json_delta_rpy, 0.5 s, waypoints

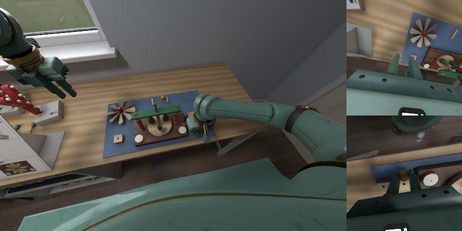R 346 -171 51, 0 0 -100, -7 100 0, 25. L 500 297 259, 0 0 -100, 0 -100 0, 26. Base. Camera 148 -14 569, 51 -11 -85, -21 -98 0

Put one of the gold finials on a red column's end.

{"right": {"position": {"x": 22.8, "y": 26.3, "z": 94.1}, "rotation": {"roll": -0.4, "pitch": 0.1, "yaw": 38.4}, "grip": 0.00}, "left": {"position": {"x": 0.2, "y": 0.3, "z": -0.1}}}
